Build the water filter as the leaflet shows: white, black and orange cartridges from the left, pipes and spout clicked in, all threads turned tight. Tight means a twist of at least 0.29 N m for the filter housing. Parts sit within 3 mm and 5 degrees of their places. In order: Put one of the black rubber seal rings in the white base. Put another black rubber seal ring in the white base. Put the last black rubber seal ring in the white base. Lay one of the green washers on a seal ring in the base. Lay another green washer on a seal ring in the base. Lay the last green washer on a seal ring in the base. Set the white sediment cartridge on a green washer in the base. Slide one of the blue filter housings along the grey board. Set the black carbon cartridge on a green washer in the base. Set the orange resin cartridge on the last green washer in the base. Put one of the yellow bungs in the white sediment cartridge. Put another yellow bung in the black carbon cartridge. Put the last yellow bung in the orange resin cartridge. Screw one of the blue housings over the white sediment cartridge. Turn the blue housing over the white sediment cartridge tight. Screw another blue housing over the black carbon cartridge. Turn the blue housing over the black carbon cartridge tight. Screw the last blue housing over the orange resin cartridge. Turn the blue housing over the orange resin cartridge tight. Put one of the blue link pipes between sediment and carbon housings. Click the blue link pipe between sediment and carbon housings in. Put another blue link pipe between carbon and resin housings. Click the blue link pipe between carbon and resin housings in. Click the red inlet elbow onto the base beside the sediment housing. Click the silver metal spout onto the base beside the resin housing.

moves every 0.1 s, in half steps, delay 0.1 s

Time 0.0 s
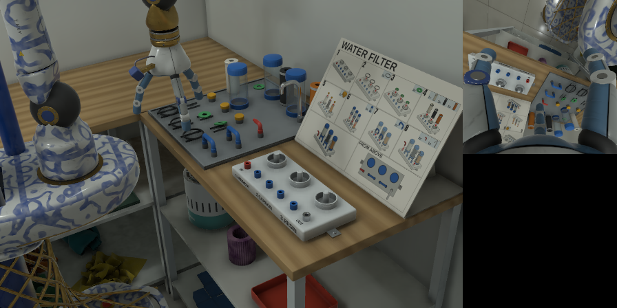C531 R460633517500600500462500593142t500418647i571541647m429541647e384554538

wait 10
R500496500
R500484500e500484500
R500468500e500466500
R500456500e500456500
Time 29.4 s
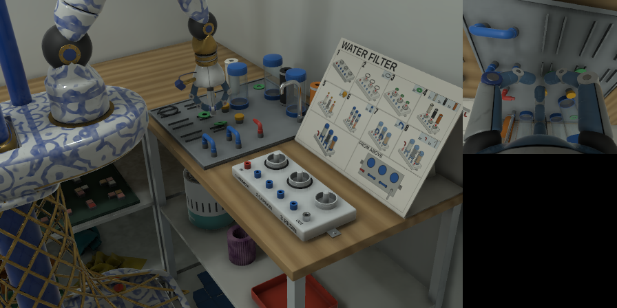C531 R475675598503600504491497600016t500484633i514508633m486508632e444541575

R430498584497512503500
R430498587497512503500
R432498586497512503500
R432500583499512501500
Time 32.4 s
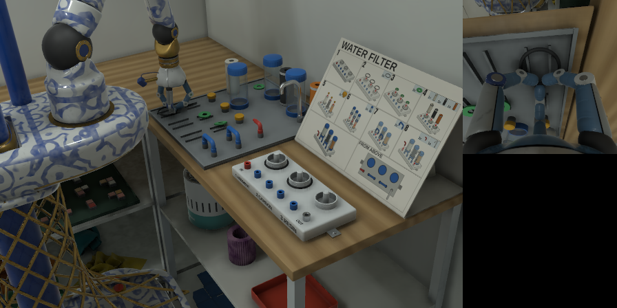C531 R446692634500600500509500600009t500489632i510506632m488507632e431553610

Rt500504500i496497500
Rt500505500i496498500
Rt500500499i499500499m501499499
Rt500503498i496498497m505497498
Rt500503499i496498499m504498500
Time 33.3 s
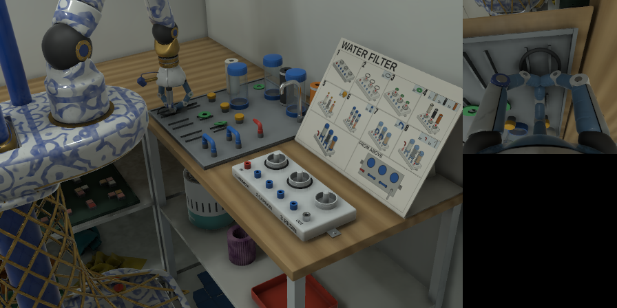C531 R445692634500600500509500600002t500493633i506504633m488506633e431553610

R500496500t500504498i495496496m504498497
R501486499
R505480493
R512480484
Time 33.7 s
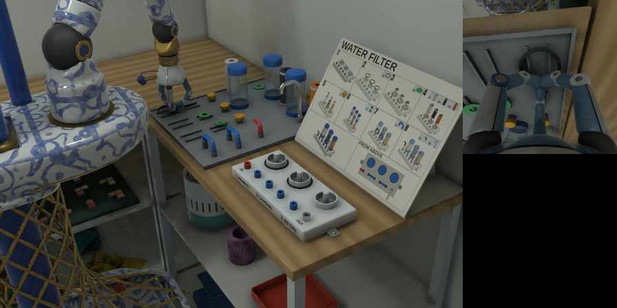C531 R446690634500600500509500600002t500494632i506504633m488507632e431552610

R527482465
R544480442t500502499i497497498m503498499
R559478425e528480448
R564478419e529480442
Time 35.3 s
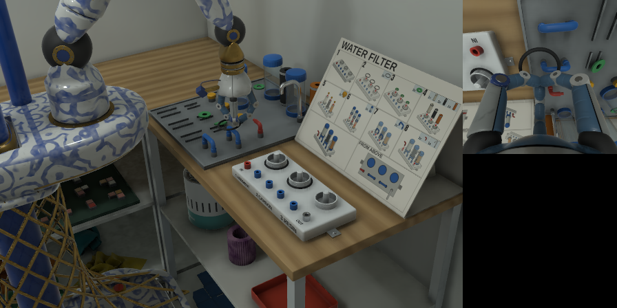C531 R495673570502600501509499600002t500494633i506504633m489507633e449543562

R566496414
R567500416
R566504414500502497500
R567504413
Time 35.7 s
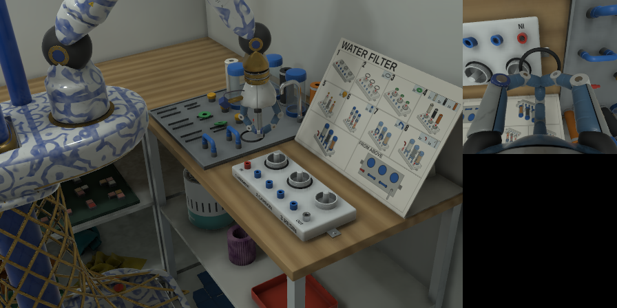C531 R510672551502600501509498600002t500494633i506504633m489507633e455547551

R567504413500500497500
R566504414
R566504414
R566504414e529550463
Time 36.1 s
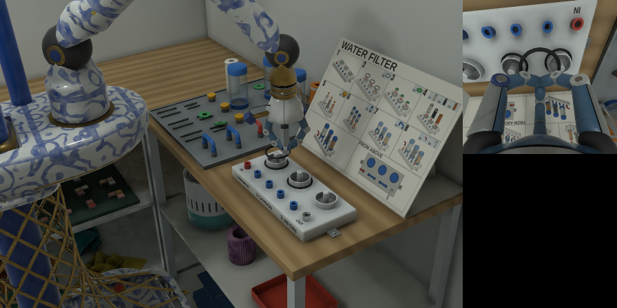C531 R524673532503600502509498600002t500494633i506504633m489507633e461556540

R567506413499500496500e530556465
R567506413
R563506417
R556508428500502497500
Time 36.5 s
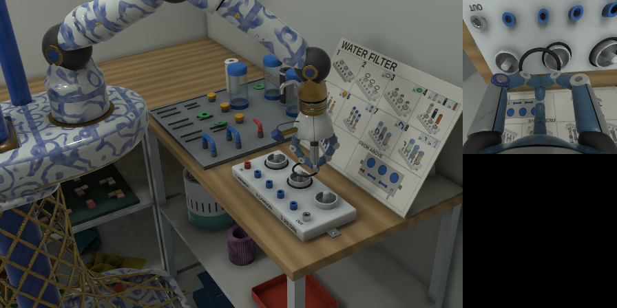C531 R538674513504600502509498600002t500494633i506504633m489507633e467568531

R544512444
R527514465
R514512482
hold
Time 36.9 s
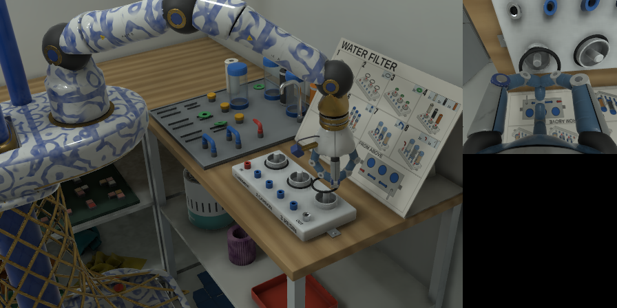C531 R546676503504600502510497600002t500494633i506504633m489507633e472583526

hold
hold
hold
hold
R500514500504500496500
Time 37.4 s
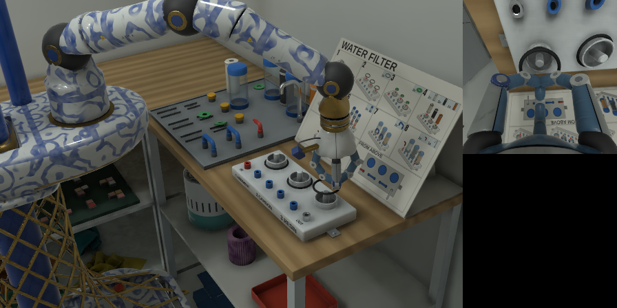C531 R546677503505600502510498600002t500494633i506504633m489507633e472584525

R501526499507498493500
R500526497507498493500i495496496
R500520500
R499516501
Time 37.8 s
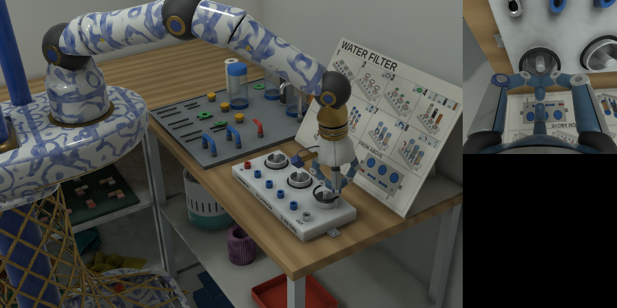C531 R547681502508600506509493599002t500494633i506504633m489507633e472585523

R500514500
R500510500
hold
R500500500
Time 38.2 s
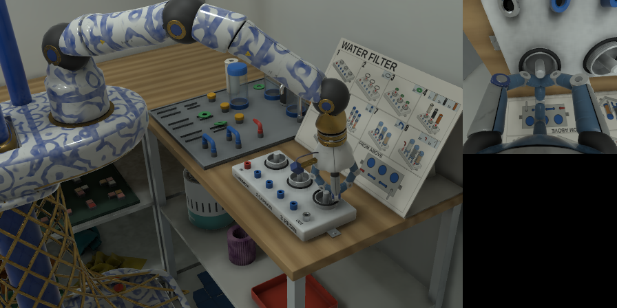C531 R547684503508599506508493599002t500494633i506504633m489507633e472587522

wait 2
Rt500500498i498498497m503498498
Rt500494500i503501499m500500499
Rt500491500i507504500m498501500
Rt500492500i507504500m497502500
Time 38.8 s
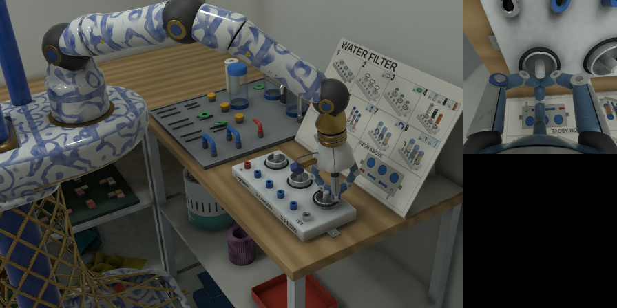C531 R547684503508599506508493599004t500491632i507504632m489506632e472587522

hold
Rt500497500
hold
R500498500t500499501
R500482500
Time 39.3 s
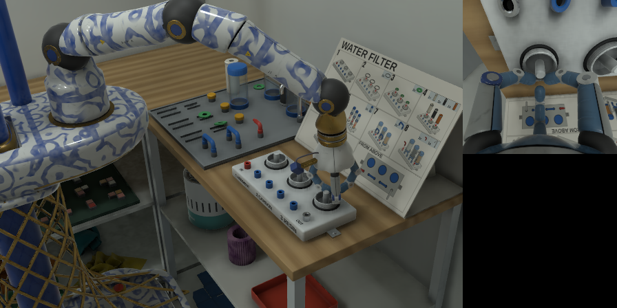C531 R547684503509599506508493599016t500484632i513508632m486508632e472587522

R500466500
R500464500
R500470500
R500484500
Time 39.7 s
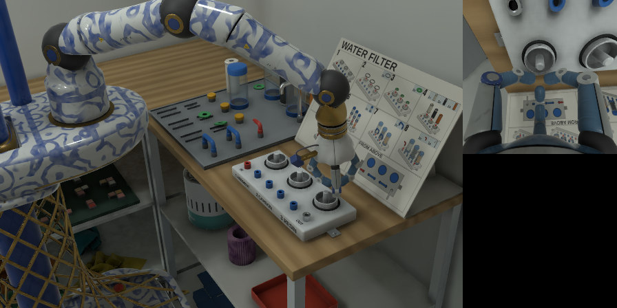C531 R547678503509599506508493599016t500484633i514508632m486508632e471584523

hold
hold
hold
hold
R486494523497498500500t500495500i505503500m495503500
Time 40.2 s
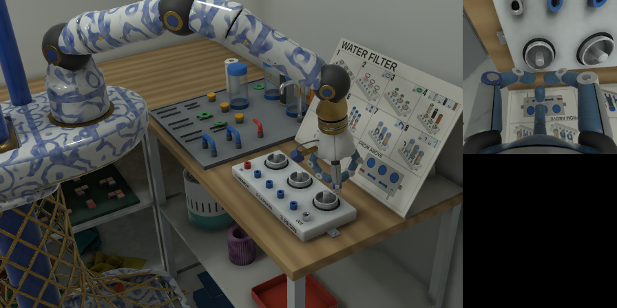C531 R547676503509599506508493599016t500484633i514508632m486508632e471583523

R469490549494494500500t500489500i510506500m491505500
R455486575493492501500i509505500
R446484589493490501500
R442482595493488501500
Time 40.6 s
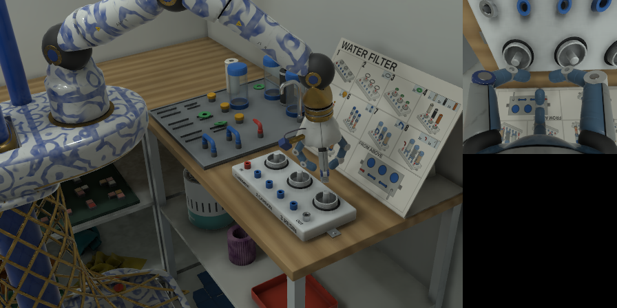C531 R540675514509600502504497600035t500474633i522513632m478512632e468572528

R442482595491488502500
R442482595491488502500
R442482595491488502500
R441484596491488502500
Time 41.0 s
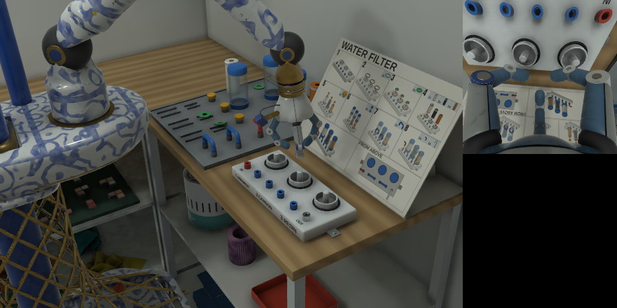C531 R527671534509600497495504600038t500473633i523513633m477513632e462557541

R442488597491488502500
R442494595491490502500
R442498595493490504500
R441504596491488505500
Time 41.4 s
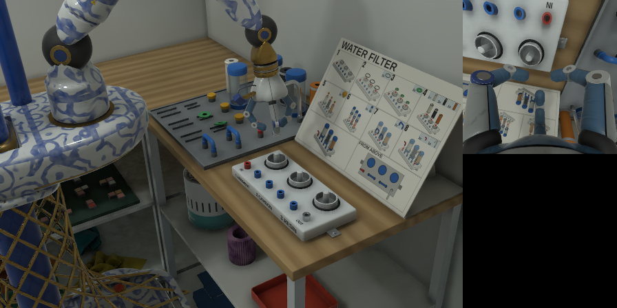C531 R514669555509599491487510599038t500473633i523513633m477513632e455548555

R442508595491488505500
R442512595491488505500
R441518593491490502500
R441520593491490502500
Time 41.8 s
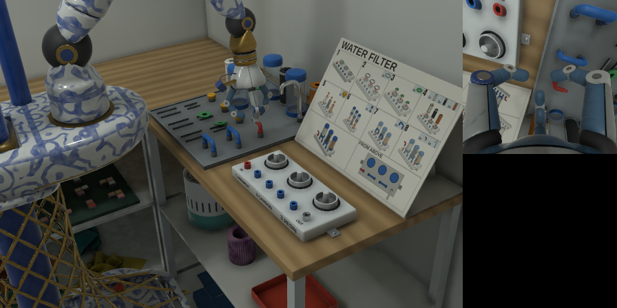C531 R502671575508599485479516596038t500473633i523513633m477513632e451545569

R442518595491488505500
R442518595491488505500
R443520592491488502500
R446522583491490502500e478518568
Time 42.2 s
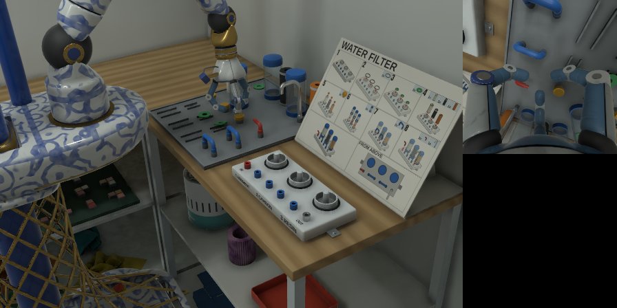C531 R490675595507598479470522593038t500473633i523513633m477513632e447546585

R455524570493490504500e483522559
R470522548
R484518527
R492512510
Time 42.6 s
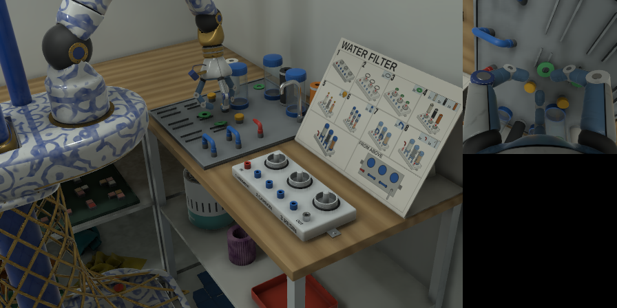C531 R482680608507597475465526590038t500473633i523513633m477513632e443551597

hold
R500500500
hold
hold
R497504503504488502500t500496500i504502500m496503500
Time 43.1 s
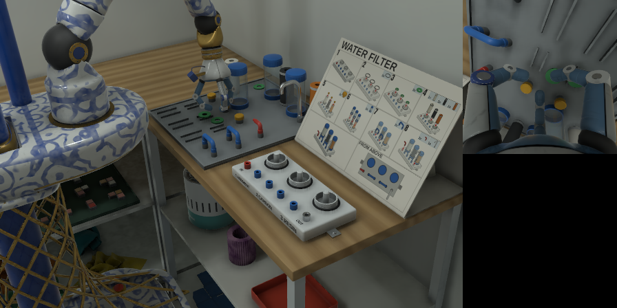C531 R481681609507597476465525590038t500473633i523513633m477513632e443552598

R494510505510474505500
R494516508514464509500i504502500m496502500
R494520511515456511500
R491522511518452511500
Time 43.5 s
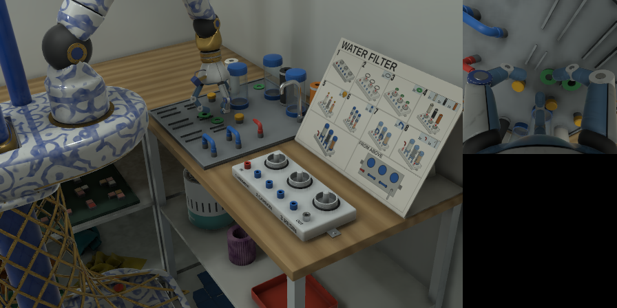C531 R480684611506598484446517582046t500469633i527515633m473516632e446551595

R489522512518452511500
R492520510518458511500
R494518508514464509500
R496516504510478505500
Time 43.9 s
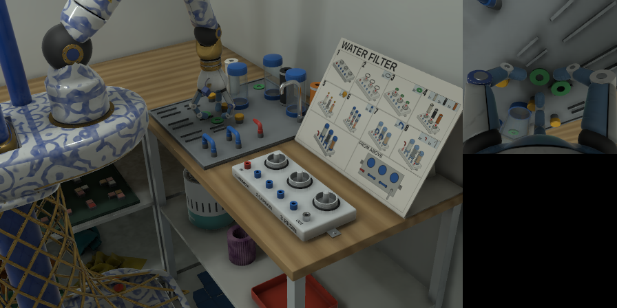C531 R478689613502600497421503561047t500469633i527516633m473516632e453554588

R497518503505490503500
R499518501
R500518500
R499512499500500500500
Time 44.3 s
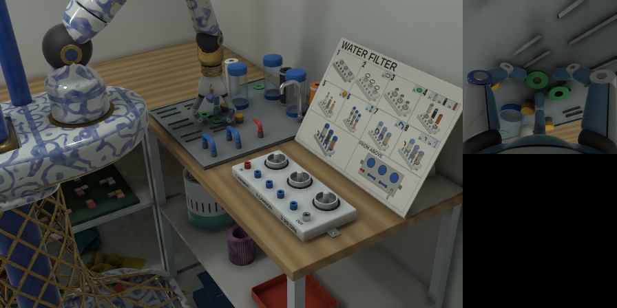C531 R477693614500600500416500554047t500469633i527516633m473516632e457557585

hold
hold
Rt500502500i497499500m502499500
Rt500504500i496498500m504498500
Ri496498500m504498500
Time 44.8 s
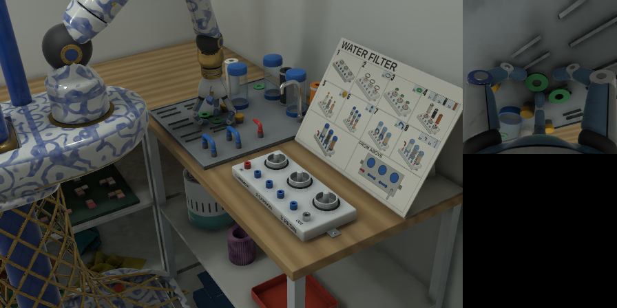C531 R477694614500600500416500554045t500469633i526515633m473515632e458558586

Rt500504500i496497500m504498500
Rt500506500i496497500m504498500
Ri496498500m504498500
Rt500499500i496498500m499500500
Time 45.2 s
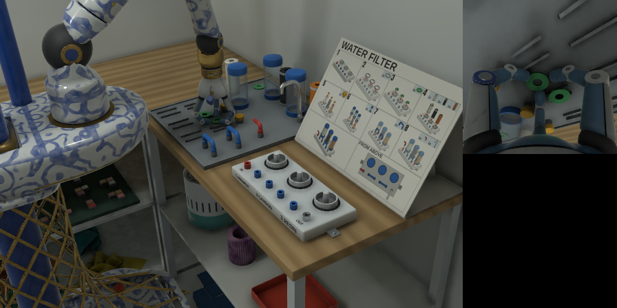C531 R477694614500600500416500554035t500474633i522512633m477514633e458558586

R500500500i496498500
Rt500498499i496498500m499499500
Ri496498500
Ri496498500
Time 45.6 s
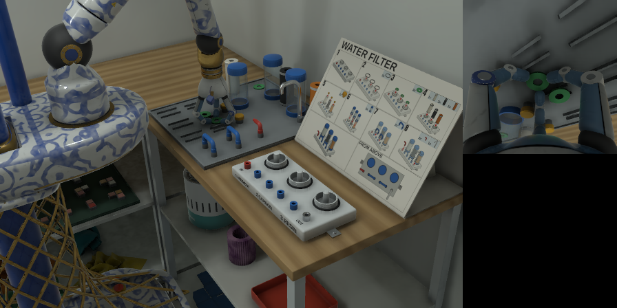C531 R477694614500600500416500554033t500473633i517510633m477513633e458558586

Ri496497500
Rt500502500i499499499m502499499
Rt500504499i498499498m504498498
hold
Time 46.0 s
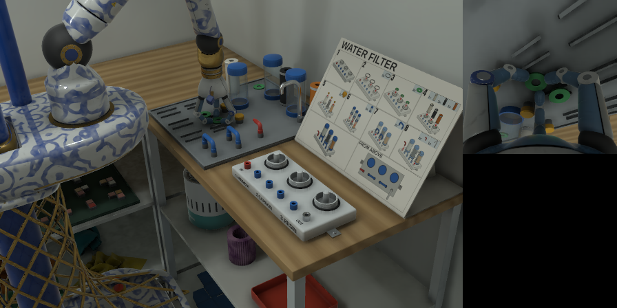C531 R477693614500600500416500554031t500473633i515509633m477513633e458557586

R500492500i498498498
R500482500m504497498
R503472495500502500500
R506468486500504500500
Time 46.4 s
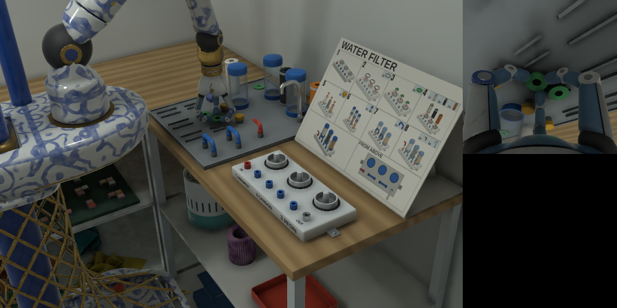C531 R478691614500600500416500555031t500474633i515509632m477514633e457556585

R520462463500508500500
R536456435500512500500
R545454419500516500500
R549456413499520501500
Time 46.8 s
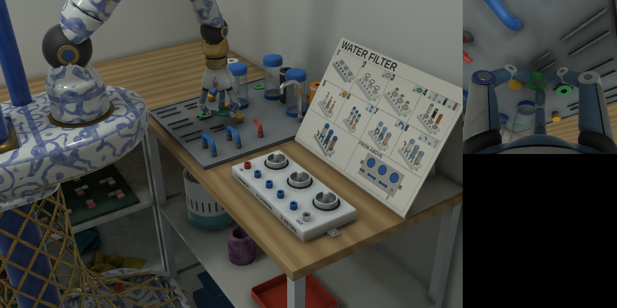C531 R483682604500600500420500560031t500474633i515508632m477514633e455550576

R552460411499520501500t500504498i496499498m503496498
R552464408500518500500m504496498
R553470407500518500500m503496498
R553478407500518500500i497499499
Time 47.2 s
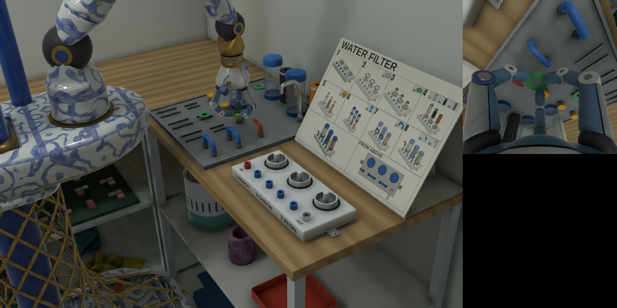C531 R494674584500600500430500571031t500474633i515509632m477513633e453546561

R552488405499518501500
R552496402497518500500
R553504404499520499500
R553508407499520499500
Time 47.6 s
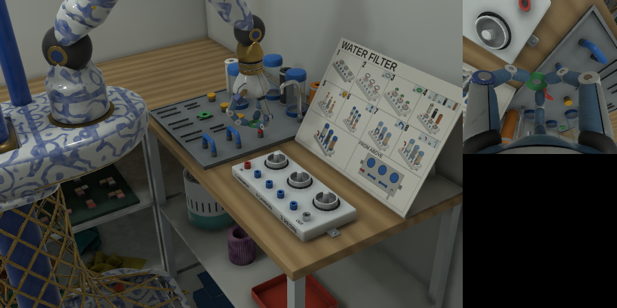C531 R505672563499600500440500580031t500474633i515509633m477513633e454547549

R547514415499518499500
R539516427499514499500
R527518449499508499500t500504498m504496498
R514518471
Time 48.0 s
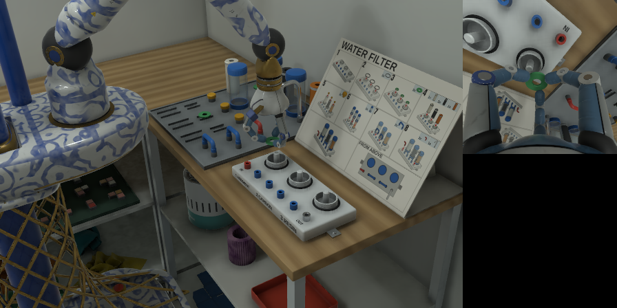C531 R514675546499600500450500587031t500474633i515509633m477513633e458553540

R506510489
R502502496
hold
hold
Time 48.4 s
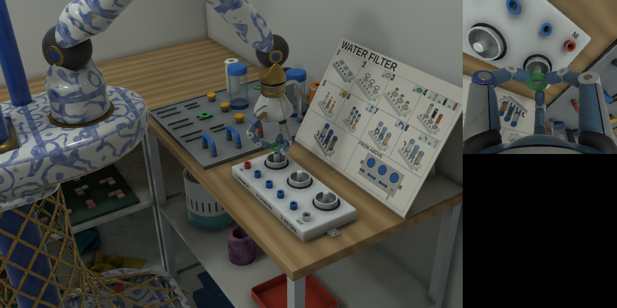C531 R516677544500600499451501587031t500474633i515509633m477513633e460556538

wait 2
R500508500504502499500
R499518499507502499500
R497522497504500499500
R499522499
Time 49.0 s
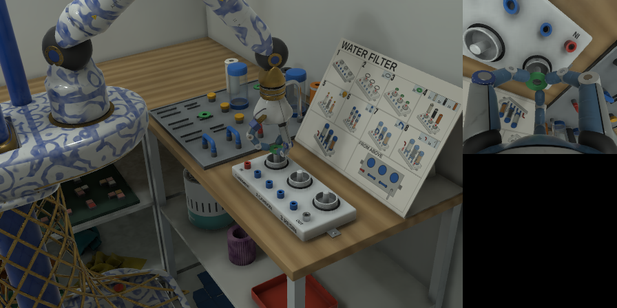C531 R515679544500600502451499587031t500474633i515509633m477513633e460557537

R499522501
R500520500
hold
R500502500
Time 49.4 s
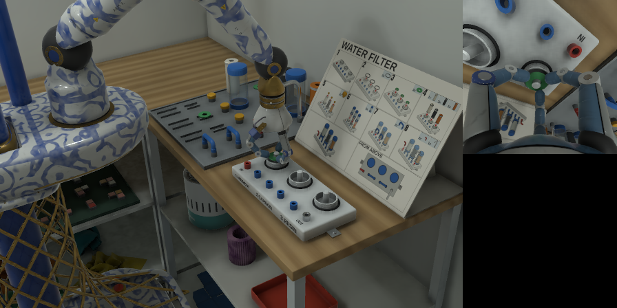C531 R515683543501600502451499587031t500474633i515509633m477513633e462559536

hold
hold
R500498500t500502499i499499499m502498499
Rt500501500i499500500m501500500
R500498500t500499500i501501500m499501500
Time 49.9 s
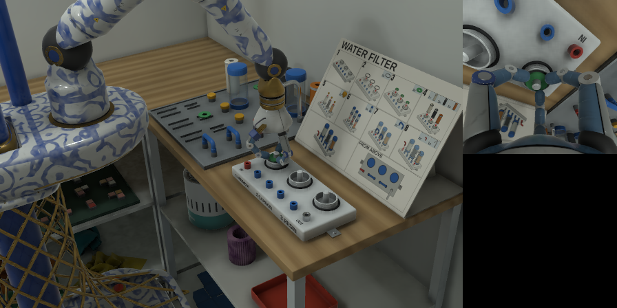C531 R515684543501600502451499587031t500474633i515509633m477513633e463559536

Rt500498500i502501500m498501500
Rt500497500i503501500m497501500
Ri508504500
Rt500499500i508504500m500500499
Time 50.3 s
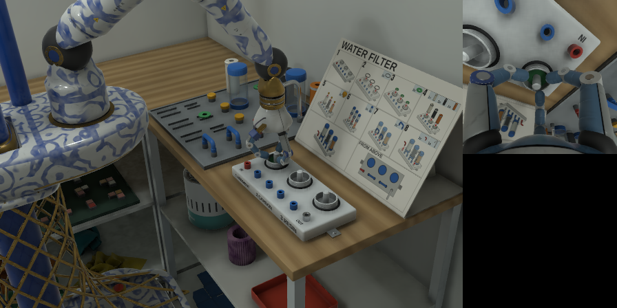C531 R515683543501600502451499587035t500472633i517510633m475514633e463559536

hold
Rt500501500
hold
R500496500t500502500i499500500m502499500
R498472504500498500500t500501500i499500500
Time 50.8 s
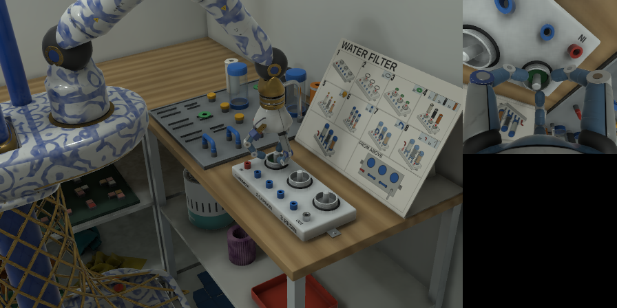C531 R515683543501600502451499587040t500472633i524514633m475514632e463559536

R492450512e477466513
R474450540500492500500e470458527
R456460571500488500500e470458538
R448470589499484501500e471460545
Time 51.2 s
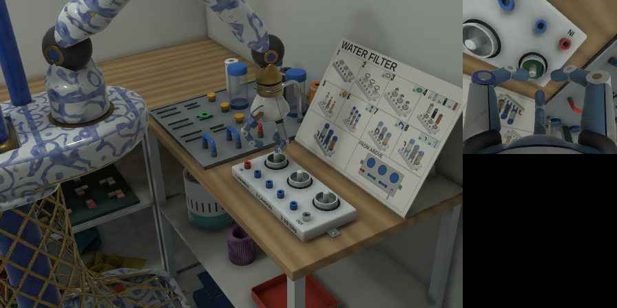C531 R513675547501600502449499586038t500473633i523514633m477513632e458553539

R445476592499482501500e475466547
R445480592500484503500e475470547
R445482592501484501500
R444488593501484501500
